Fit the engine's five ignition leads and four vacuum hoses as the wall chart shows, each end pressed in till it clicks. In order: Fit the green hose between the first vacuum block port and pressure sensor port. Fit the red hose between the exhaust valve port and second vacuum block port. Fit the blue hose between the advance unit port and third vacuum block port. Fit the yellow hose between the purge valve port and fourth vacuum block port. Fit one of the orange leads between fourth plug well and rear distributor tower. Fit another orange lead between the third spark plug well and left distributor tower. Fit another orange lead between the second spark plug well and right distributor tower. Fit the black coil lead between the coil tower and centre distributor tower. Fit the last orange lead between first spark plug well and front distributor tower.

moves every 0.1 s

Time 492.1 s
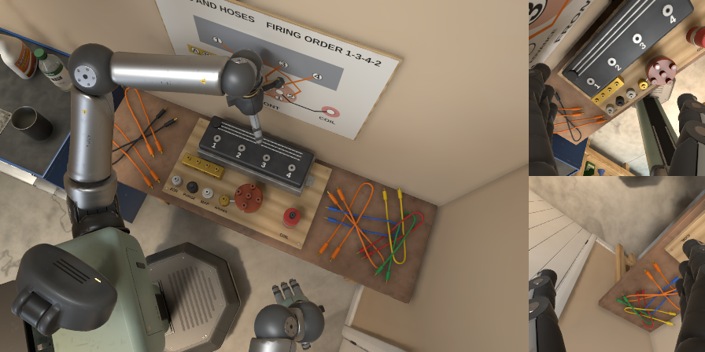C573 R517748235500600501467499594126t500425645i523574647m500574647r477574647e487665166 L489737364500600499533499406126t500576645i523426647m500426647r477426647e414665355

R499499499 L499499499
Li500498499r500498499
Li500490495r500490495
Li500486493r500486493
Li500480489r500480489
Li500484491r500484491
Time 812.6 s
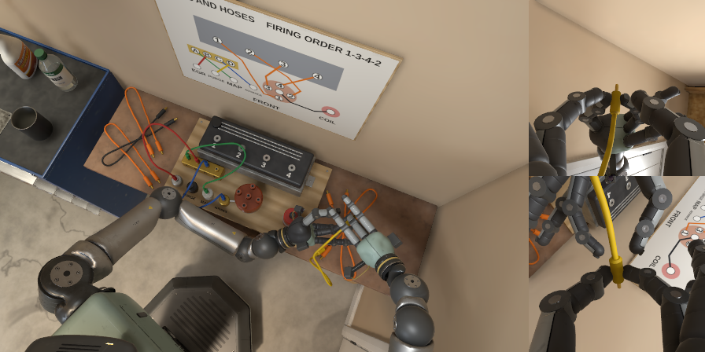C573 R557741291469557576444425534006t500488644i523578645m500512646r477585643e554715166 L548749296583451526444424534029t500524645i523398630m500478647r477397629e423778313

hold
L498498498
L496497491504502499500
L495495484507504498500
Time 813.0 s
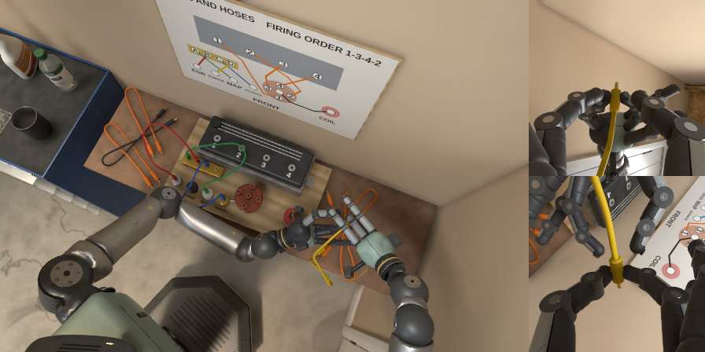C573 R557741292469557576444425534006t500488644i523578645m500512646r477585643e554715166 L547748294583450524444424532029t500524645i523398630m500478647r477397629e423777313

L497493483507505498500
L501490485506504499500
L504490488504502499500
L504491490
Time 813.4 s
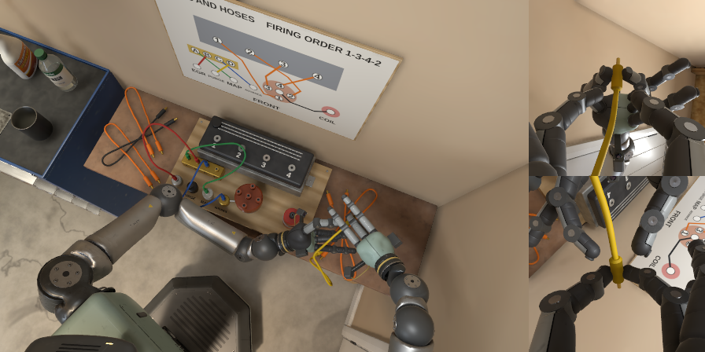C573 R556741292469557576444425534006t500488644i523578645m500512646r477585643e554715166 L548745288583446515444422529029t500524645i523398630m500478647r477397629e424775314

L502495494
hold
hold
hold
L498499501t500497500m500504500
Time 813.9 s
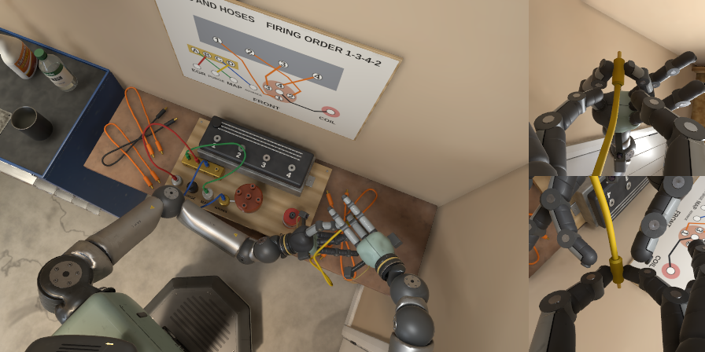C573 R556741292469557576444425534006t500488644i523578645m500512646r477585643e554715166 L549744286583446515444422529029t500524645i523398630m500478647r477397629e426775313

L498499501t500495500m500506500
hold
L498499500t500495500m500506499
Lt500495500m500506499
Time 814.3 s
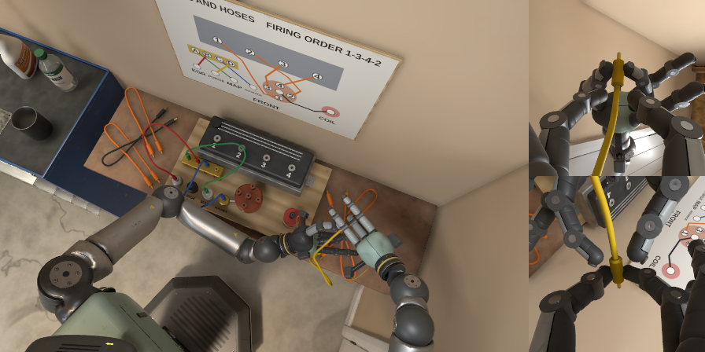C573 R557741292469557576444425534006t500488644i523578645m500512646r477585643e554715166 L549744287583446515444422529019t500520645i523398630m500483647r477397629e426775313

Lt500495500m500506500
Lt500495500m500505500
Lt500495500m500505500
Lt500495500m500505500
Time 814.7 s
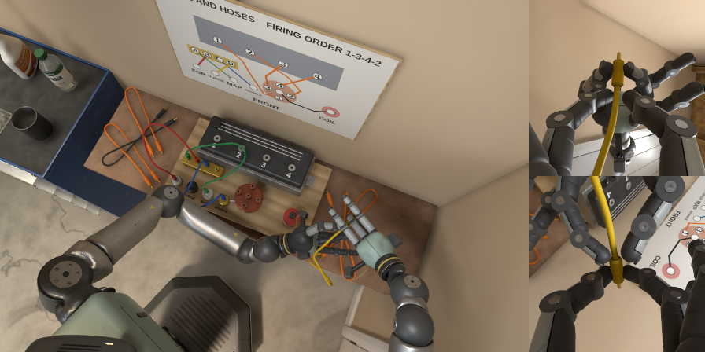C573 R557741292469557576444425534006t500488644i523578645m500512646r477585643e554715166 L549744287583446515444422529007t500514645i523398630m500490647r477397629e425775313

Lt500495500m500505500
Lt500495500m500505500
Lt500495500m500506500
Lt500495500m500506499
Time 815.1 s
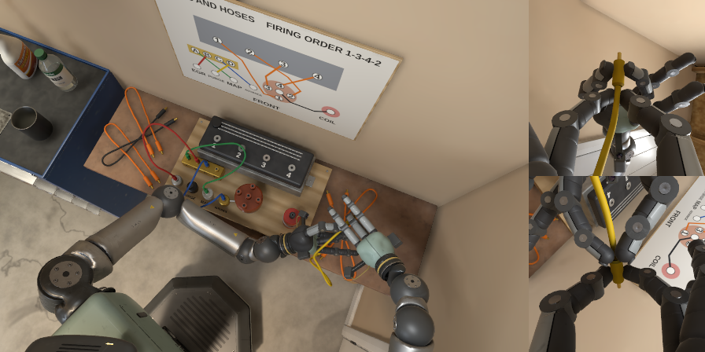C573 R557741292469557576444425534006t500488644i523578645m500512646r477585643e554715166 L549744286583446515444422529000t500510645i523398630m500493648r477397629e425775313

Lt500494500m500507499
Lt500497499m500506498
Lt500489495i500503502m500519491r500503503
Lt500481490i500506505m500531482r500506505
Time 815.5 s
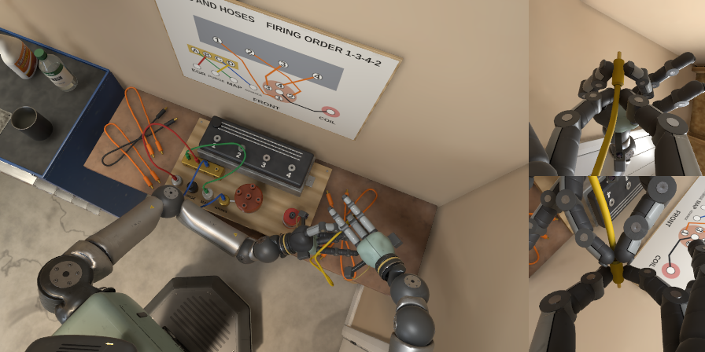C573 R557741292469557576444425534006t500488644i523578645m500512646r477585643e554715166 L549744286583446515444422529000t500509646i523398630m500493648r477398629e425775313

Lt500477487i500506505m500536477
Li500505504m500533478r500505504
Lt500486492i500501501m500523485r500501501
Lt500500498i500496497m500504495r500497497
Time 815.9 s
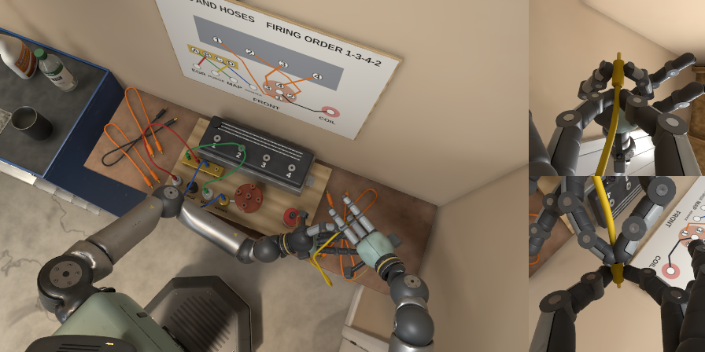C573 R556741292469557576444425534006t500488644i523578645m500512646r477585643e554715166 L549744287583446515444422529000t500507645i523404635m500496647r477403634e425775313

Lt500509500i500493495m500491499r500494495
Lt500511501m500488500
Lt500511501m500488501
Lt500505501i500498498
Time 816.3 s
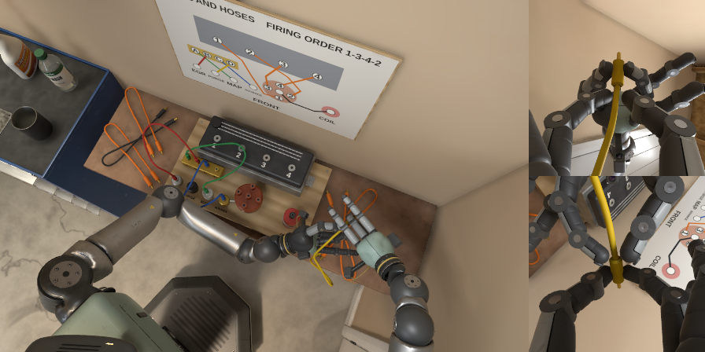C573 R557741292469557576444425534006t500488644i523578645m500512646r477585643e554715166 L549744286583446515444422529012t500516645i523399631m500486646r477398629e425775313

Lm500498500
Lm500501500
L497501502
L496502503
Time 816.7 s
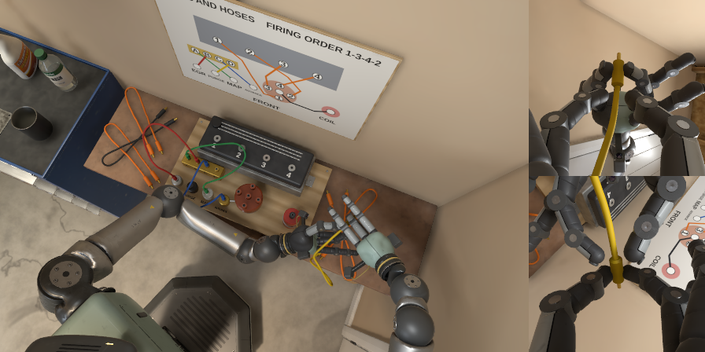C573 R557741291469557576444425534006t500488644i523578645m500512646r477585643e554715166 L549744287583446515444422529016t500518645i523399631m500484647r477397629e425775314

L496501502
hold
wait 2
Lt500496500i500498498m500503500
Lt500494500m500505500
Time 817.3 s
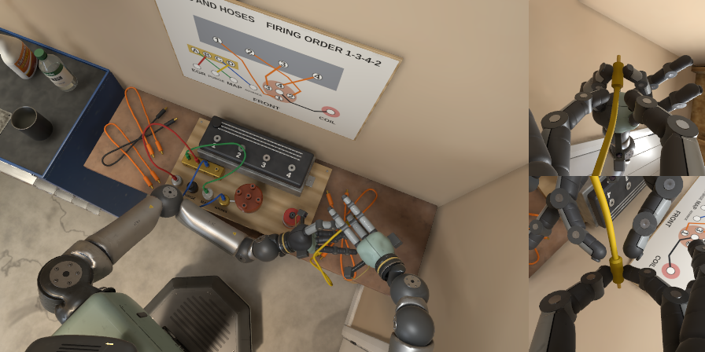C573 R557741292469557576444425534006t500488644i523578645m500512646r477585642e554715166 L548745287583446515444422529013t500516645i523399631m500485647r477397629e425775314

hold
Lt500494500i500498498m500505500
Lt500494500m500505500
Lt500494500m500505500
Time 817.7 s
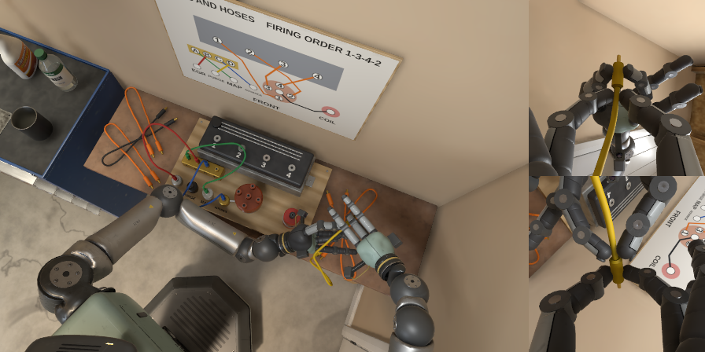C573 R557741292469557576444425534006t500488644i523578645m500512646r477585642e554715166 L548745287583446515444422529004t500511646i523400631m500490647r477397629e425775314

Lt500493499m500506499
Lt500495499m500507499
Lt500489495i500499499m500514494r500502502
Lt500482491i500502501m500526487r500505505
Lt500475486i500505504m500534479r500506505
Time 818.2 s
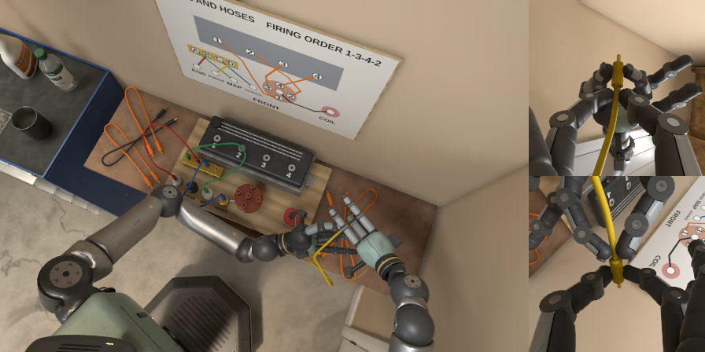C573 R557741292469557576444425534006t500488644i523578645m500512646r477585642e554715166 L548745287583446515444422529003t500510646i523401633m500490648r477399630e425775314

Li500506505r500507505
Li500505504r500506505
Li500503502r500507505
Li500503502r500507504
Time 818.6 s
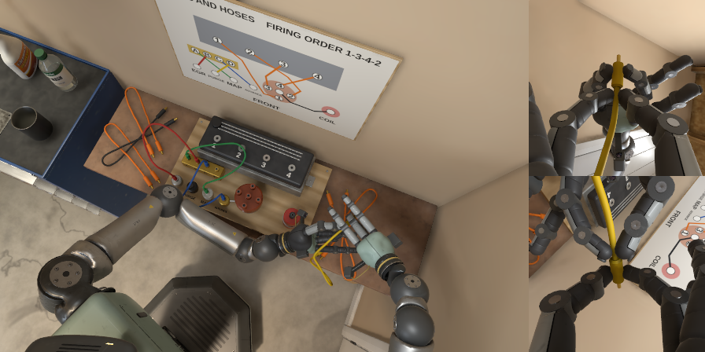C573 R557741292469557576444425534006t500488644i523578645m500512646r477585642e554715166 L548745287583446515444422529002t500509646i523409638m500490647r477406636e425775314

Lr500507504
Li500503502r500507504
Rt500510496m500484493r500502499 Lr500507504
Rt500499500m500499500r500501500 Lr500507504
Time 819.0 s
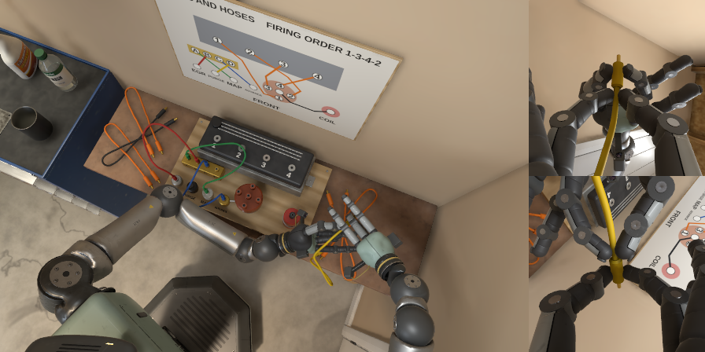C573 R557741292469557576444425534007t500488644i523578645m500512646r477585642e554715166 L548745287583446515444422529002t500509646i523412640m500490647r477415642e425775314

Rm500501500 Lr500506503
Lr500505502
Rt500500499m500500499r500499500
Rt500499500i500502499m500501500r500500501
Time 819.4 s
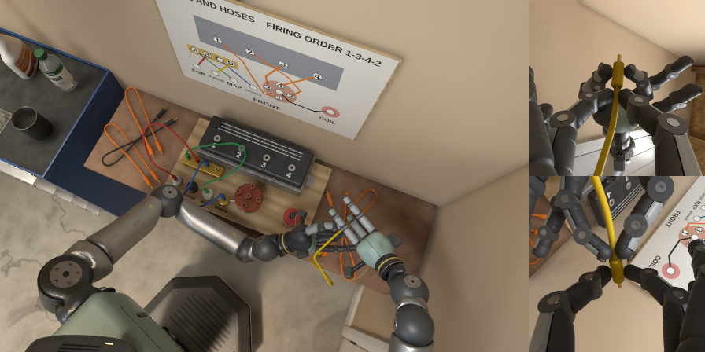C573 R557741292469557576444425534011t500486645i523578645m500514646r477585642e554715166 L548745287583446515444422529002t500509646i523413641m500490647r477422645e425775314

Rt500495500i500503499m500503500
Rt500495500m500504500
Ri500503498m500503500r500502498
Ri500511494m500501500r500510493
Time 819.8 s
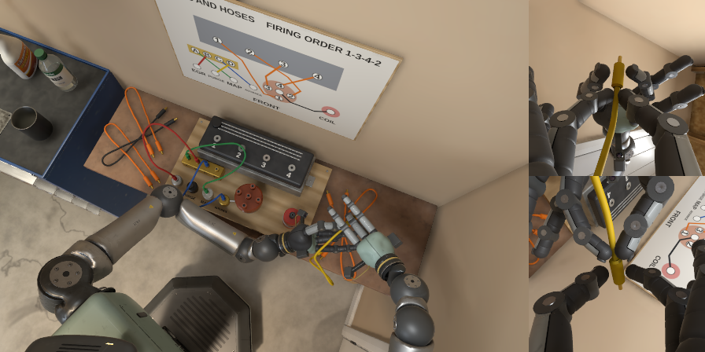C573 R557741292469557576444425534018t500482645i523581644m500517646r477585643e554715166 L548745287583446515444422529002t500509646i523413641m500490647r477422645e425775314

R499499501i500515490r500509494
R501498503i500516489r500515489
R502498503r500510493
Ri500508494r500505496
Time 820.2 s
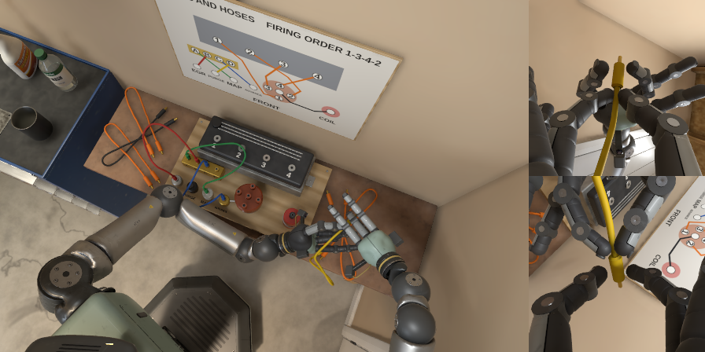C573 R557741292469557576444425534019t500481645i523594636m500517646r477597634e555715167 L548745287583446515444422529002t500509646i523413641m500490647r477422645e425775314

Rm500501500r500505495
Ri500507494
L498499500
Rt500503500m500497500
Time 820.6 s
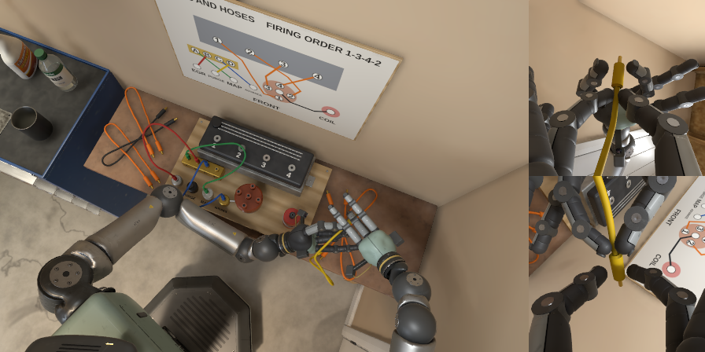C573 R558741292469557576444425534020t500481645i523601630m500518646r477601630e555715167 L548745287583446515444422529002t500509646i523413641m500490647r477422645e425775314

R497498500t500504500m500496500
hold
Rt500504500m500496500r500501500
Rt500504500m500496500
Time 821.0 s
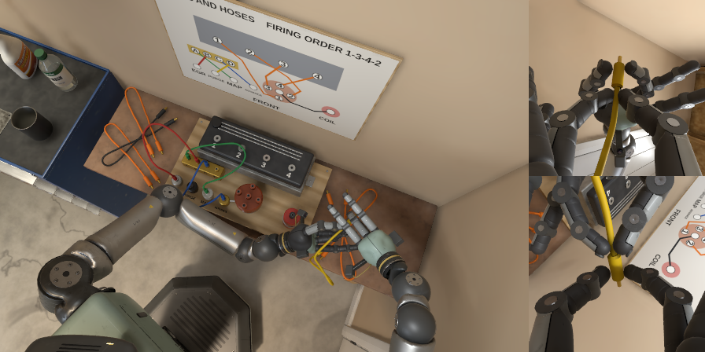C573 R557741292469557576444425534013t500484645i523602630m500514646r477602629e555715167 L548745287583446515444422529002t500509646i523413641m500490647r477422645e425775314

Rt500504500m500496500
Rt500502499m500496498r500499501
Rt500510496i500498502m500484493r500497503
Rt500517492i500495505m500474486r500494505
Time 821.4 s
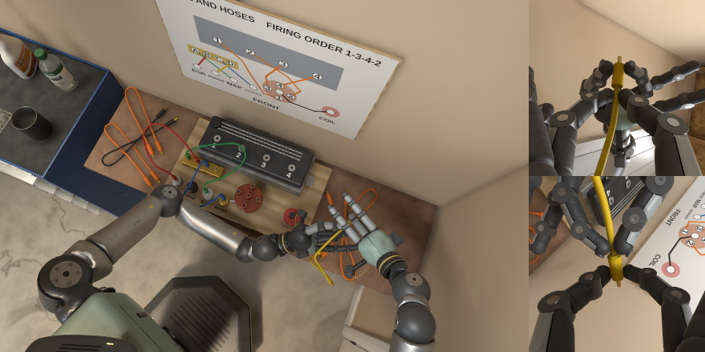C573 R557741292469557576444425534009t500486645i523602630m500512646r477602629e555715167 L548745287583446515444422529002t500509646i523413641m500490647r477422645e425775314

Rt500519490i500493506m500471484r500494505 Lt500479488i500499499m500530482r500498499
Rt500520490i500493506r500494505 Lt500492494i500493495m500516491r500489494
Ri500494505r500494505 Lt500506498i500489492m500497498r500484491
Rt500518491i500493505r500494505 Lt500511499m500491499r500481488
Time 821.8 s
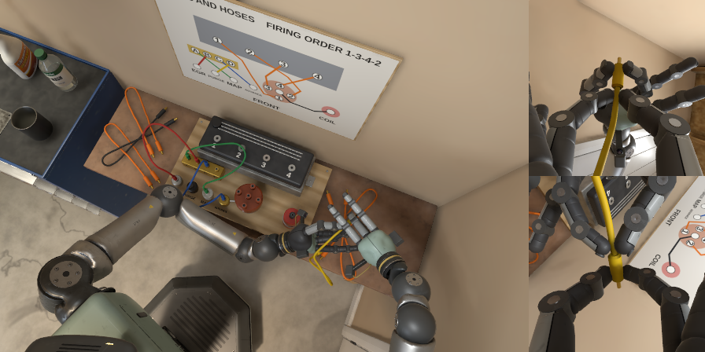C573 R557741292469557576444425534006t500488644i523595636m500511646r477596635e555715167 L548745287583446515444422529003t500511645i523408638m500490646r477414641e425775314

Rm500471484r500493505 Lt500512500i500491493m500489500r500483488
Li500494494m500490501
Lt500504500m500496500
Ri500501499r500498501 Lm500499500
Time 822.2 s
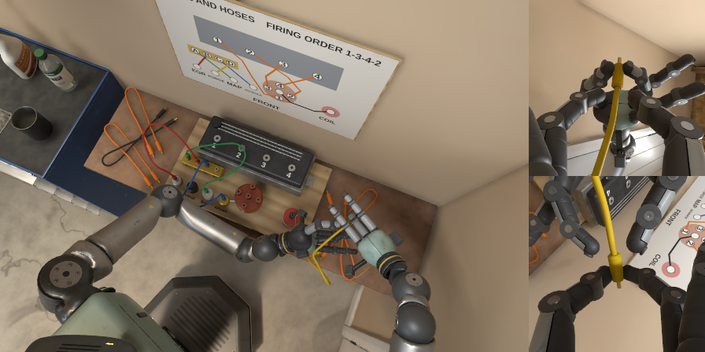C573 R557741292469557576444425534006t500488644i523587641m500511646r477589640e555715167 L548745287583446515444422529024t500521645i523401632m500480646r477398630e425775314

Rr500498501 Li500496496m500501500
Rr500497502 Li500496496
Rr500496502 L500498502i500496496
L503497505
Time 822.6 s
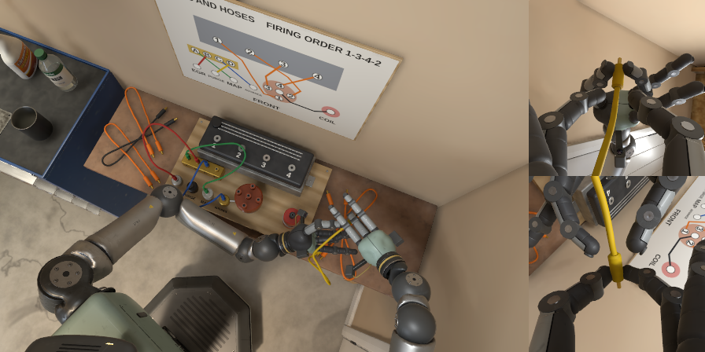C573 R557741292469557576444425534006t500488644i523584643m500511646r477586641e555715167 L548745288583446515444422529023t500521645i523402633m500480646r477397629e425775314

L506496507
Rr500498501 L506495507
Rr500497501 L504495505i500496496
L501497503
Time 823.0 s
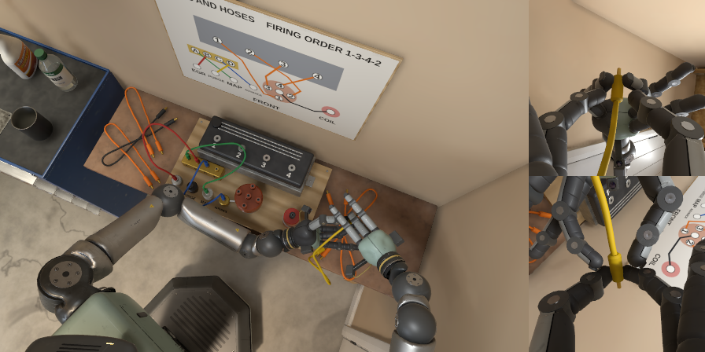C573 R558740293469557576444425534006t500488644i523584643m500511646r477583643e555714167 L551744290583446515444422529023t500521645i523402633m500481646r477397629e426774314

hold
Rr500496501
Li500496496
hold
Li500495496m500500501
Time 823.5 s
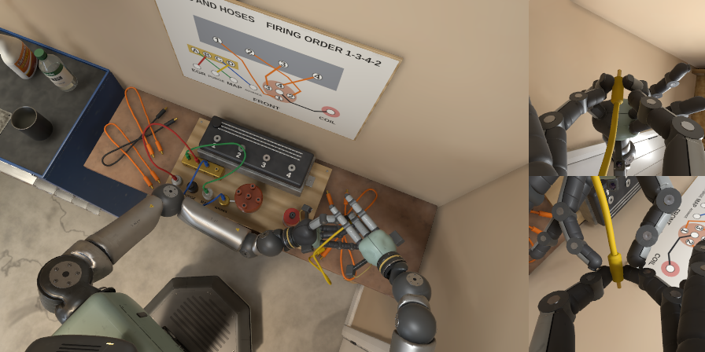C573 R558740293469557576444425534006t500488644i523584643m500511646r477577645e555714167 L551744291583446515444422529024t500521645i523402634m500480646r477397629e426774314

L499498501t500497500
Lt500496500m500499500
L499498501m500501499
Lt500495500m500501499
Lt500495500
Lt500495500m500501500
Lt500494500
